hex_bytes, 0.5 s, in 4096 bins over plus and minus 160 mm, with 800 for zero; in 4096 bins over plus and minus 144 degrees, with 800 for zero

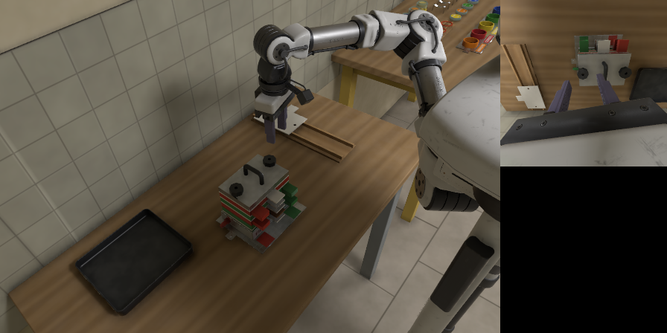R 23 580 704, 1 100 -1, -50 0 -87, 48. Base. Camera 856, -5 70 71, 100 7 0

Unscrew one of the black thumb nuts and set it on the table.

6B17CCB8D8017FE9AA906800800800
